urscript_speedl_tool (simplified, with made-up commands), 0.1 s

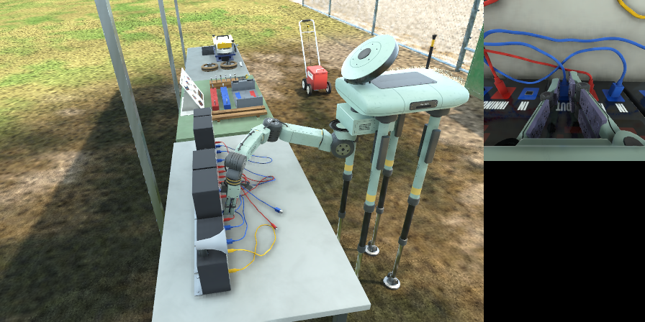R -122 923 1083, -21 98 -3, 14 0 -99, 15. Base. Camera 1808, -4 53 85, 100 7 0

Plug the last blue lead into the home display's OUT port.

speedl(in_tool([0.041, 0.006, -0.009, 0.01, 0.13, -0.04]), a=5)
rq_move(255)
set_base([0.000, 0.000, 0.00])
